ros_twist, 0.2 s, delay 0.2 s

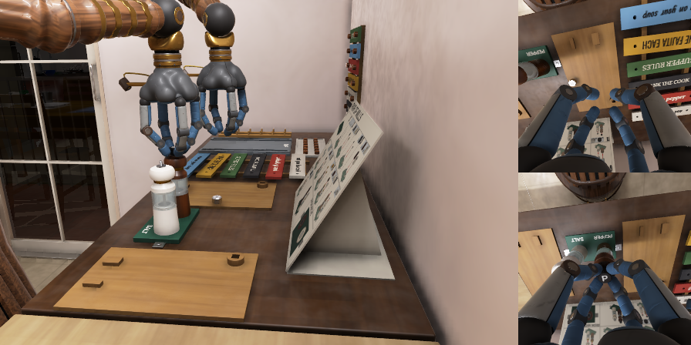R 565 46 178, 0 0 -100, 78 63 0, 19, tips 0 -19 179, 20 -2 178, 2 19 179, -19 1 178. L 638 255 185, 0 0 -100, -58 82 0, 35, tips 0 27 179, 27 0 179, 0 -28 179, -27 0 179. Base. Camera 862 -802 390, -11 95 -30, 99 11 -1

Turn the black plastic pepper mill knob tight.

right_twist: {linear: {x: -0.001, y: -0.004, z: -0.001}, angular: {x: -0.02, y: -0.01, z: -1.31}}
right_gripper: {position: 0.004}
right_thumb: {thumb_x: 0.000, thumb_y: 0.000, thumb_z: 0.000}
right_index: {index_x: -0.001, index_y: 0.006, index_z: 0.001}
right_middle: {middle_x: 0.000, middle_y: 0.000, middle_z: 0.000}
right_ring: {ring_x: 0.000, ring_y: 0.000, ring_z: 0.000}
left_twist: {linear: {x: 0.000, y: 0.000, z: 0.000}, angular: {x: 0.00, y: 0.00, z: 0.00}}
left_gripper: {position: 0.035}
left_thumb: {thumb_x: 0.000, thumb_y: 0.000, thumb_z: 0.000}
left_index: {index_x: 0.000, index_y: 0.000, index_z: 0.000}
left_middle: {middle_x: 0.000, middle_y: 0.000, middle_z: 0.000}
left_ring: {ring_x: 0.000, ring_y: 0.000, ring_z: 0.000}
cmd_vel: {linear: {x: 0.000, y: 0.000}, angular: {z: 0.00}}
